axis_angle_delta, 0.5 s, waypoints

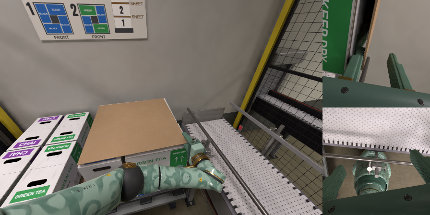R 272 -449 742, -1 1 -100, -65 -76 0, 110. L 639 40 538, 82 57 -7, 5 5 100, 40. Base. Head 17 33. Camera 202 26 997, 80 25 -55, 29 -96 0

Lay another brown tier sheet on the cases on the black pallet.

right position: 0.0 0.0 0.0; rotation: -0.65 -0.75 -0.11 0.6
left position: 0.3 0.2 -0.1; rotation: -0.57 0.82 0.00 20.4; gripper: 4.0
base: 0.0 0.0 0.0
head: -0.1 -0.2
